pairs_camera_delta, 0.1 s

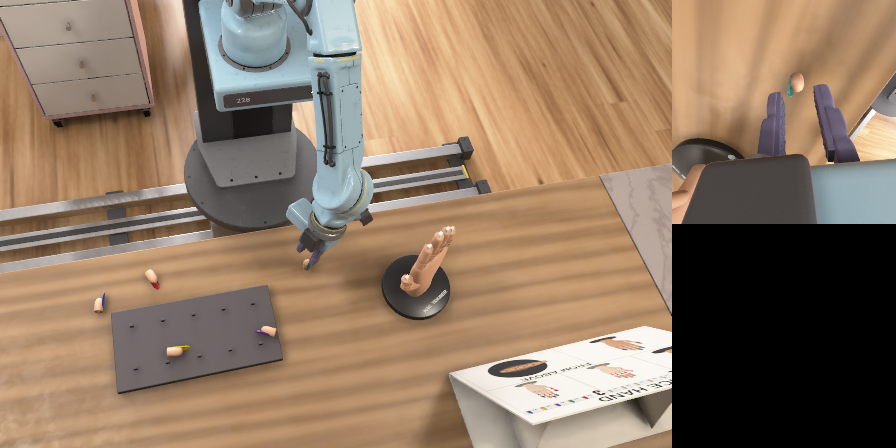R -44 62 1194, -29 63 72, -69 -66 30, 24. Base. Camera 1129, 10 -49 -87

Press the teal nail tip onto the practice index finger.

position x=+0 y=+1 z=+3 rotation rx=-0.1 ry=+0.2 rz=-0.1
